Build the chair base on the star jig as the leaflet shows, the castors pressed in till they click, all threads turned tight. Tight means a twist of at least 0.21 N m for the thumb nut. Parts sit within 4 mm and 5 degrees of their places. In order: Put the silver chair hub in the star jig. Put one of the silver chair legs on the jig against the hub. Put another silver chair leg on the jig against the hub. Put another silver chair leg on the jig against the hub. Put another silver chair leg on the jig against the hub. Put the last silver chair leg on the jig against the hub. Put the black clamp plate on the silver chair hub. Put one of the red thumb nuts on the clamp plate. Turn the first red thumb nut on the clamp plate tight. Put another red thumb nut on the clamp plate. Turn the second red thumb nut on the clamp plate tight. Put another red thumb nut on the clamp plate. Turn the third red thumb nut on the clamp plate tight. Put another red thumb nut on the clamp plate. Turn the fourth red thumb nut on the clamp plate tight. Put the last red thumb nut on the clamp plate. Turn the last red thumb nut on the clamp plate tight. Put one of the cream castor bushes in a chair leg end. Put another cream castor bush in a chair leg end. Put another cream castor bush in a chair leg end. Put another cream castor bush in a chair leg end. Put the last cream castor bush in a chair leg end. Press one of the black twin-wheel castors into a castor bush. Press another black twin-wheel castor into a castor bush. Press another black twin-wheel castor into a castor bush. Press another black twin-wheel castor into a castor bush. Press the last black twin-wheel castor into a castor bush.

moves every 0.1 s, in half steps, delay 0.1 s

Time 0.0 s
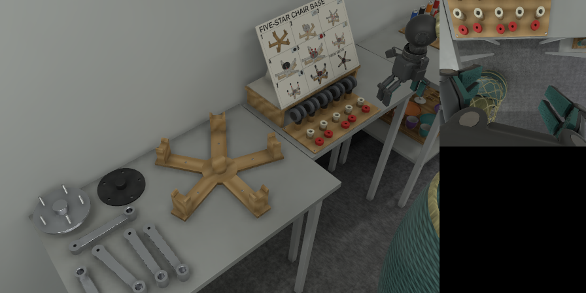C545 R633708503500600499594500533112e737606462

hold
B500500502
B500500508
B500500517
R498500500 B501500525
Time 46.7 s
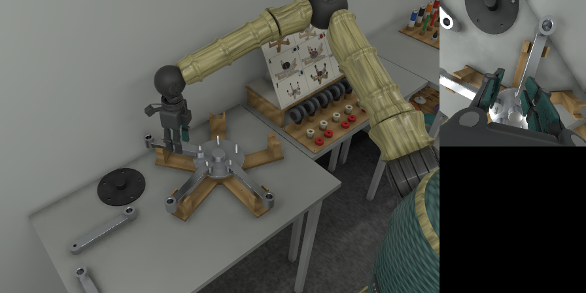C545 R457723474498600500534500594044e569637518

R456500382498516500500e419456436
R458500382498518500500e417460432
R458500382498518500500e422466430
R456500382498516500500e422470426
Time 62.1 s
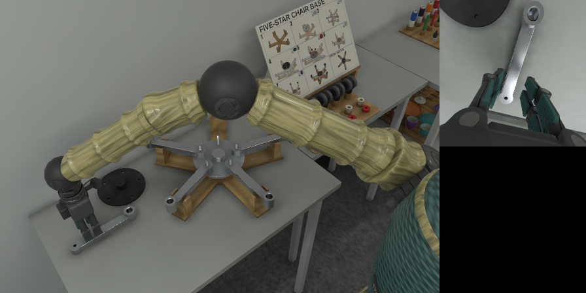C545 R396744414500600500560500420044e499623409

R500540500
R502540500
R502534500
R500528500
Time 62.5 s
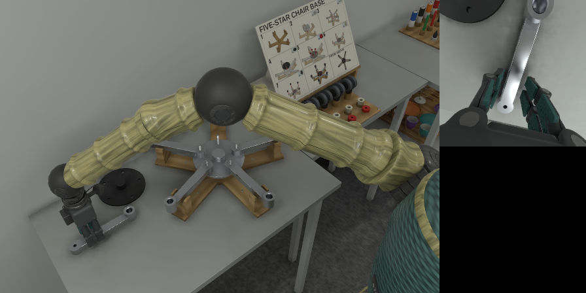C545 R396753415500600500560500420044e496628409

R500516500
hold
hold
R500498498500498500475
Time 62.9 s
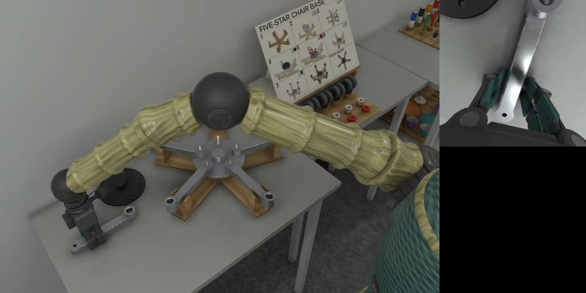C545 R396756415500600500560500420044e495629409

hold
hold
hold
hold
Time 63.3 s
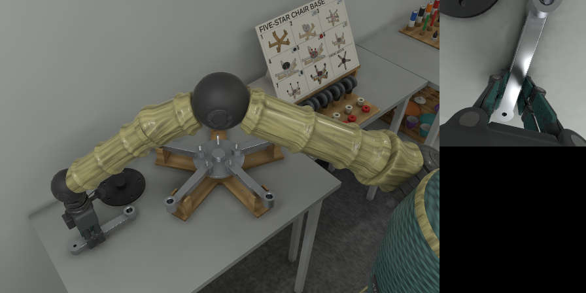C545 R396756415500600500561500421029e495629409

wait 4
R500476500e511484507
R502450500
R502424500
R504410500
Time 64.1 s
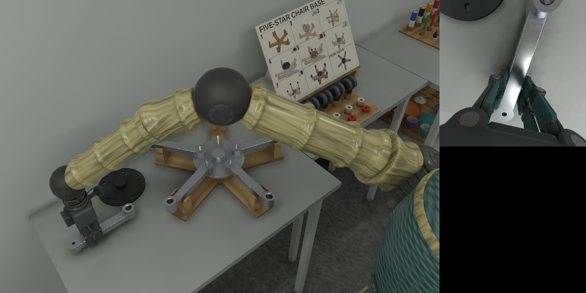C545 R396751415500600500561500421029e497626410

R511396511500496500500
R527394525500492500500e546434522
R550416550500486500500e553430543
R570446571500478498500e558434557
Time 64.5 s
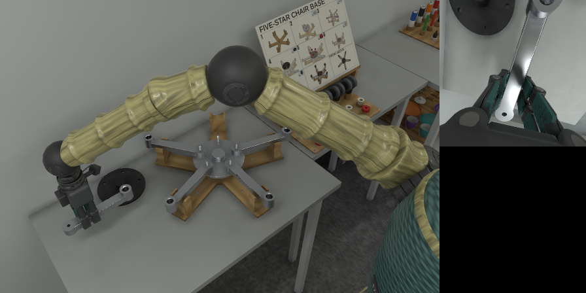C545 R399730417499600500563500423029e505613412

R581476582500476498500e557444565
R585492583500474498500e555452567
R585498583502474498500e554458569
R588498587502474498500
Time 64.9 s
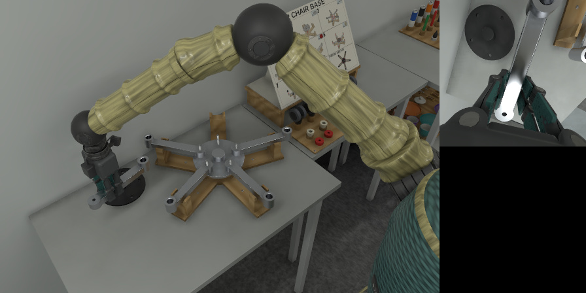C545 R416723434499600499576500435029e518600426

R588498587500474498500
R586498587500474498500
R586498587502474498500
R585498585502474498500e566482574
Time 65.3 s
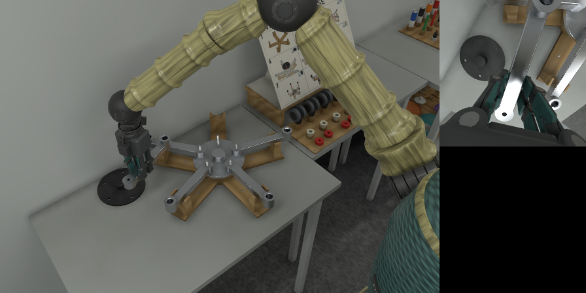C545 R437723456499600499589500454029e535591446

R585498585502474498500
R584498587500474498500
R586498587500474500500
R587498585502474500500e576494569
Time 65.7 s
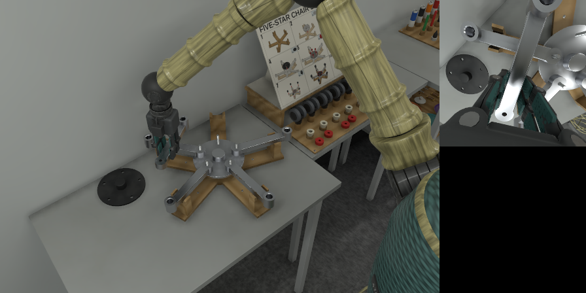C545 R454723472500600499596500471029e547589459

R587498585502474498500e577498567
R585498585502474498500e577502563
R577498578502476498500e574504553
R567498566502480498500e561506544
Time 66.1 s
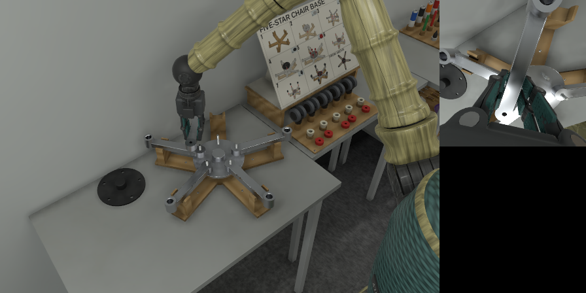C545 R475723493499600499600501493029e569589477

R545506546502486498500
R525514525
R511510509502498498500
R502500502
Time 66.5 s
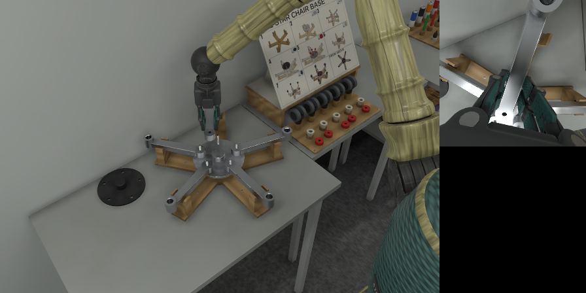C545 R483725501500600499600500501029e574590482

hold
hold
R511500509502500500500
R524500519504500500500
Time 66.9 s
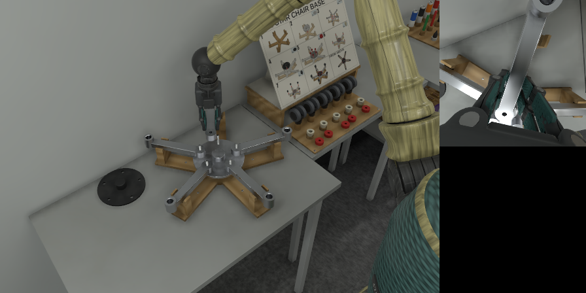C545 R483726502500600500600500502029e574590482

R528498521
R520498515
R509502507
R504506502
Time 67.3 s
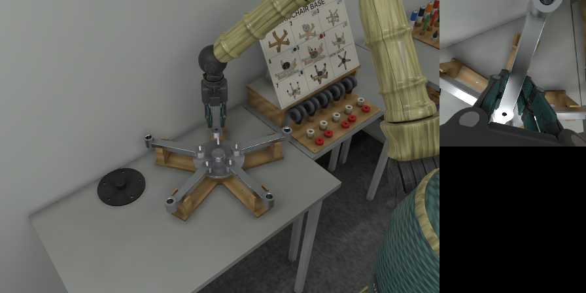C545 R488726506499600501600501502029e577590483

R502512500
R502516500e493510509
R500510498
R500502498
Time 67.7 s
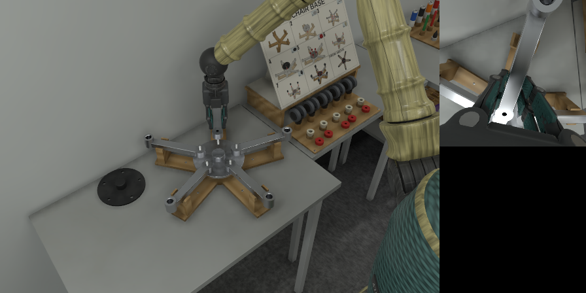C545 R489729507500600501600500502029e576591484

hold
hold
hold
R500514500
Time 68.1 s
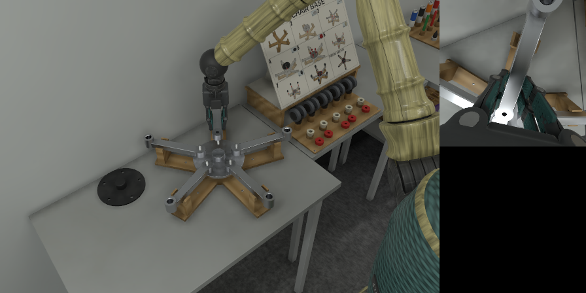C545 R489730506500600501600500502029e576591484

R500528498
R500532498
R500526500
R500518500
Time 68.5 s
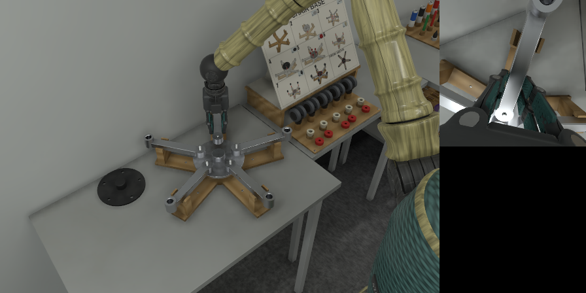C545 R489735507500600501600500502029e573593485

R500512498
hold
hold
R502502498500500500514
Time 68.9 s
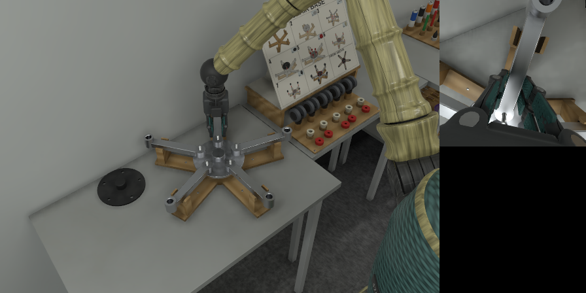C545 R489738507500600501600500502029e571594485

hold
hold
R500498500
hold
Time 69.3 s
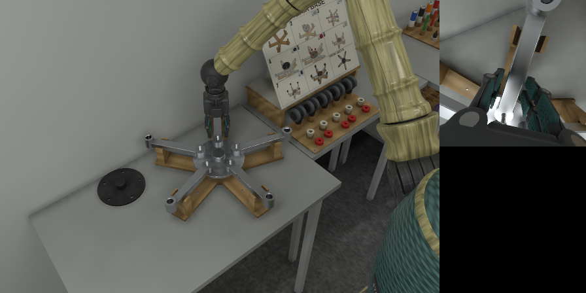C545 R489738507500600501600500502044e571594486

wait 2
R500476498e516492498
R498452498500500500512e527484493
R489434493502494500500e529480489
R474432483502482500500e521486490
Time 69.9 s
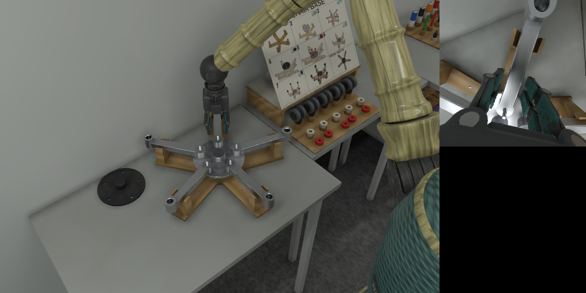C545 R489733507500600501600500502050e574593485

R441452467500464500500e492506501
R411478453498448498500e458526513
R396496445500440498500e437538519
R394502443500438500500e432542516
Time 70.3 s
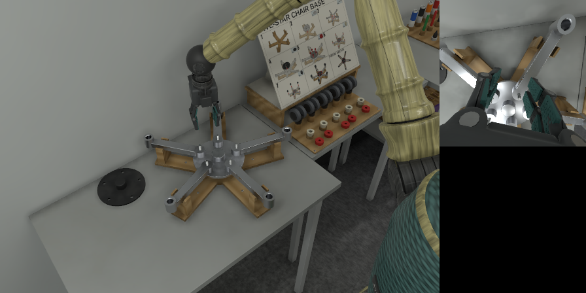C545 R477723500500600501596500527056e572593485

R396498441500438500500e430546510
R396498441500438502500
R396500443498436502500
R396500443498436502500
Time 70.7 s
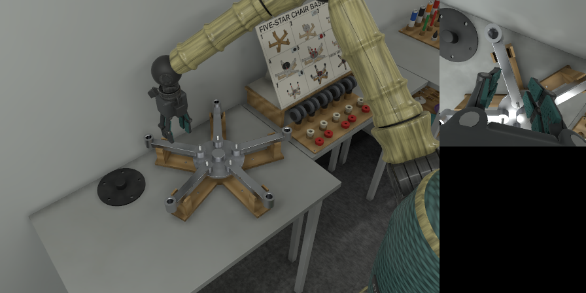C545 R451723486500600501569499572056e553605486

R396500443500438502500e421548489
R396500443500438502500e420550482
R398504444500438502500e418552476
R400512446500442502500e421554472
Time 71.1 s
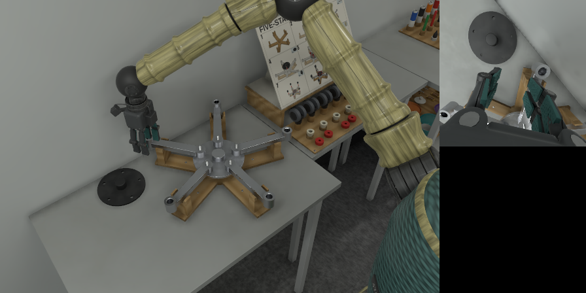C545 R431723476501600500534499594056e539613484

R415530454500450502500
R432550462500458502500
R454564476500472502500
R473568487500484502500
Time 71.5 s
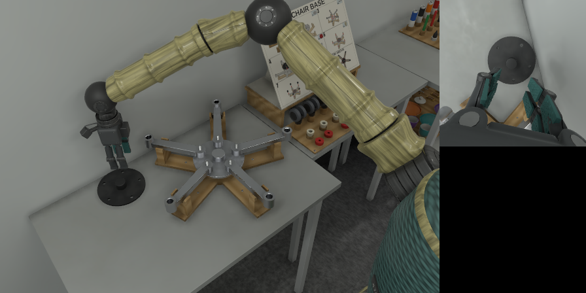C545 R412729466501600500496500600056e523625477

R489556491
R497542494e491524507
R500522498500500502500e497514508
hold
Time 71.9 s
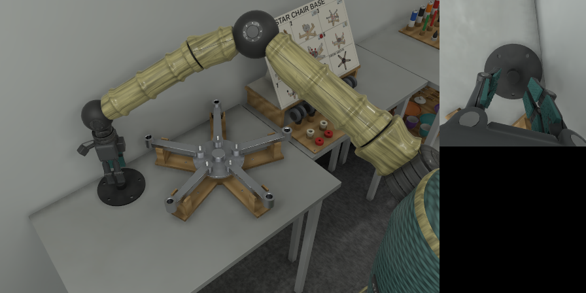C545 R409742463501600500488500599056e517633476

R502498500
R502498500
hold
hold
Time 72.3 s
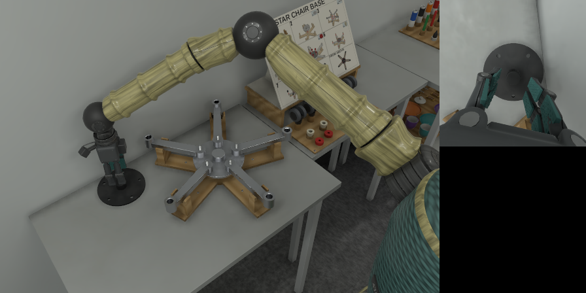C545 R409742464500600500488500599056e517632476

R498518500
R498534500
R498544500
R500542500
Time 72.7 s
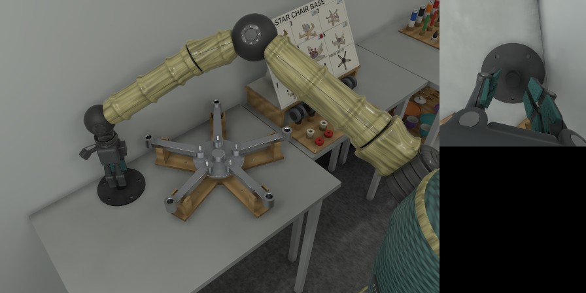C545 R408746464500600500488500599056e516634476

R500536498
R500528498
R502516498
hold
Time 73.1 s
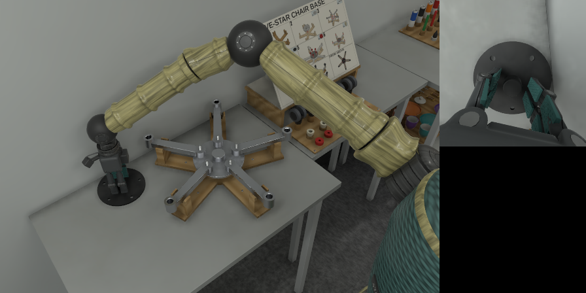C545 R408754464500600500488500599056e513638476

hold
R500496498500500500468
hold
hold
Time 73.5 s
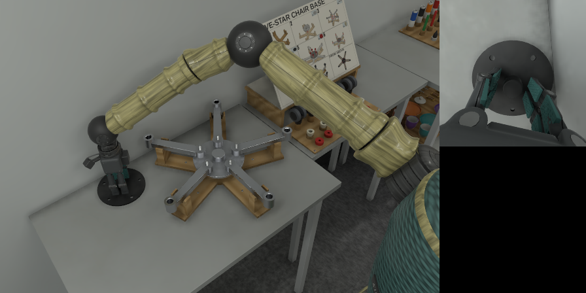C545 R408755464500600500488500599054e513638476

hold
R500500500
hold
hold
R500476500
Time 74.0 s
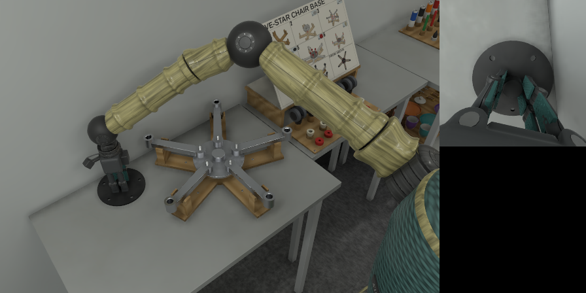C545 R408755464500600500488500599034e513638476

R500450500e515480506
R502422498e523468507
R504404498e528458503
R514390500e538448504
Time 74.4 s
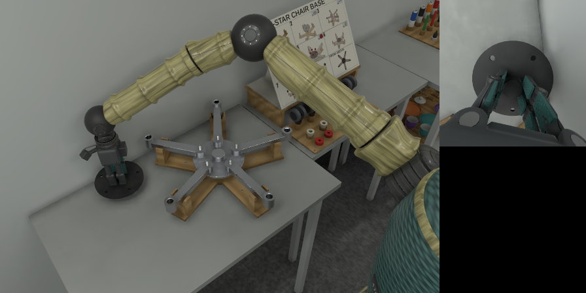C545 R408743464500600500488500599034e516634477

R532390504e551442512
R567410510500502500500e571438529
R597438515e589440545
R615468518500502500500e597452552
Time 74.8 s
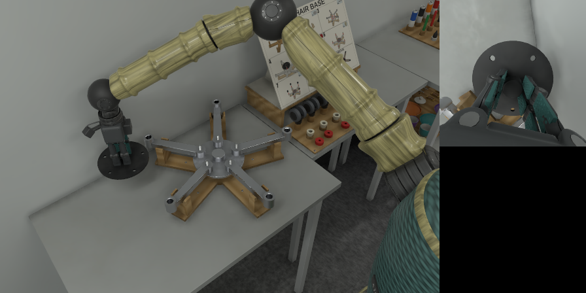C545 R419723466499600500489500599034e528622480

R621488516500504498500e599462552
R621498516
R622498521498504498500
R624498521e603482548
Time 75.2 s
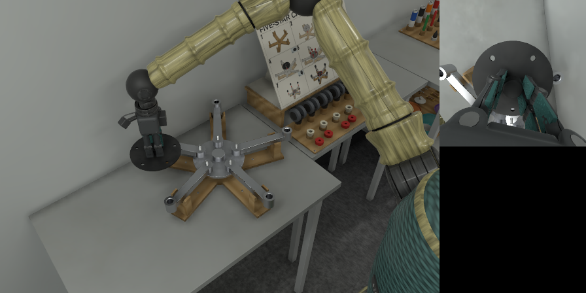C545 R445721470499600500491500600034e550612491

R625498519500502498500e605488545
R624500521500504498500e606490539
R617498518e603492532
R579498511500502496500e568496520
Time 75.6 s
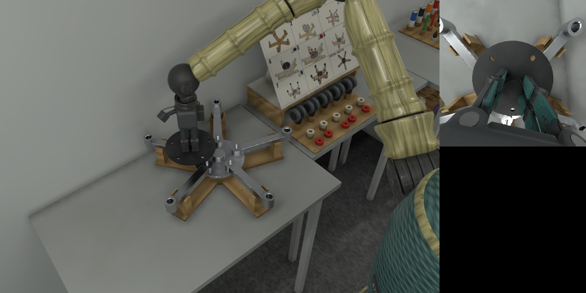C545 R474720475498600499494501600034e580609503

R540500505e531500510
R520502500
R520500502
R524498503
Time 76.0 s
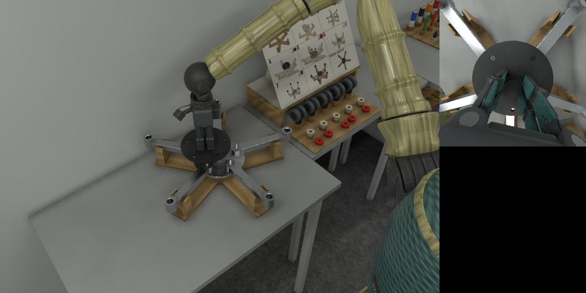C545 R480721476500600500495500600034e584609505

R522498501e517486492
R520500500e507466471
R520500498e492430433
R522500501e479406403
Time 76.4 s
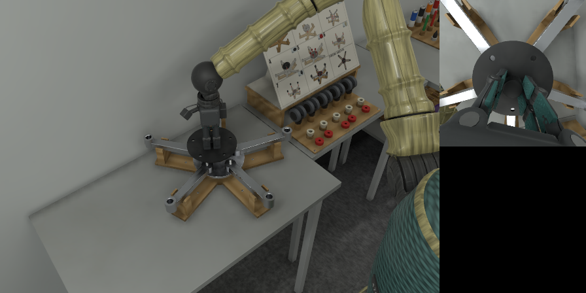C545 R485722477500600499495501600034e587605502

R518508502502502500500e480436427
R516520504e487480472
R509520505e494500497
R504508502e500502502
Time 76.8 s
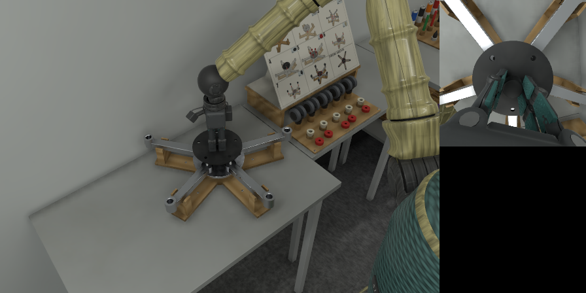C545 R489725477500600500496500600034e584593489

Re502500500
R501494494
hold
hold
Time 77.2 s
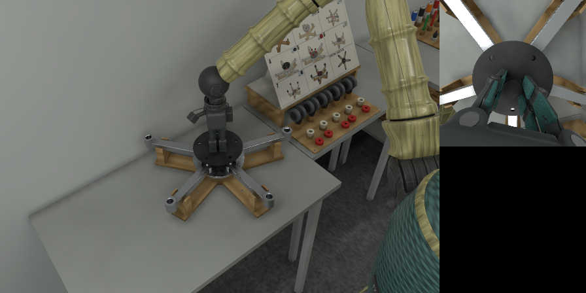C545 R489725477500600500496500600034e583593489

hold
hold
R500496498
hold
